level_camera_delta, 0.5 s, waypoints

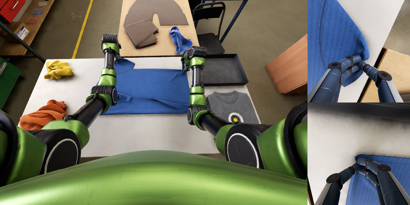R 226 714 584, -1 100 2, 23 2 -97, 0, tips 0 -3 145, 12 5 146, -12 4 146. L -266 702 668, 0 100 2, -24 -2 97, 0, tips 0 4 145, 12 -3 146, -12 -5 147. Base. Head -1 66. Camera 740, 0 92 40, 100 0 0

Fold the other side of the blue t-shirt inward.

R501486492502500500500t500529480i500477487m500477487 L501470484502499500500t500470480i500522488m500525486 B500500500
